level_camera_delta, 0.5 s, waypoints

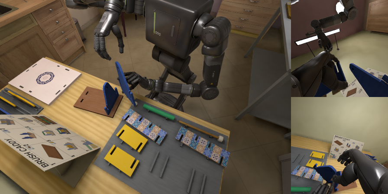R -124 338 440, 17 95 -26, -71 -7 -71, 47, tips 15 16 124, 21 78 125, 4 77 125, -13 77 121, -28 80 110. L -128 540 450, -84 -1 -55, 16 95 -26, 47, tips 15 -5 125, 14 -89 126, 6 -45 63, -10 -43 56, -22 -41 51. Base. Camera 720, -1 82 57, 100 1 0

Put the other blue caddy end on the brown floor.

R512534482503504502486t500508500i500492500m500493500r500491500l500493500 L500500500500500500485t501469496i503530497m500500500r500500500l500500500 B500500500
